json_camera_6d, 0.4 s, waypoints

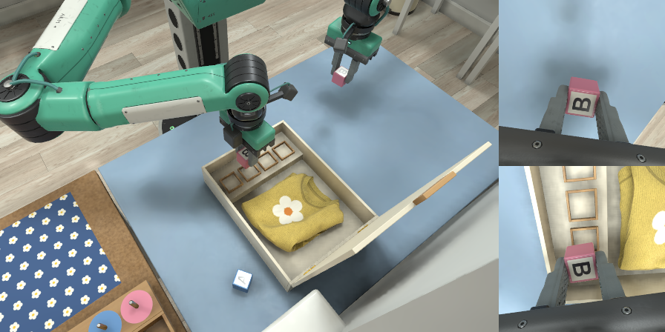R -6 -25 735, -1 52 85, 66 65 -39, 31. L 227 -226 842, -1 53 85, -74 -57 35, 31. Camera 1474, 1 -53 -85
{"right": {"position": [-0.006, -0.025, 0.735], "rotation": [0.754, -0.558, 0.346, 0.657, 0.646, -0.390], "gripper": 0.031}, "left": {"position": [0.227, -0.226, 0.842], "rotation": [-0.673, 0.624, -0.397, -0.740, -0.573, 0.353], "gripper": 0.031}}

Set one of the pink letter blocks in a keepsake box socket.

{"right": {"position": [-0.002, -0.007, 0.759], "rotation": [0.809, -0.500, 0.310, 0.588, 0.694, -0.416], "gripper": 0.026}, "left": {"position": [0.214, -0.207, 0.828], "rotation": [-0.738, 0.567, -0.365, -0.674, -0.626, 0.391], "gripper": 0.026}}
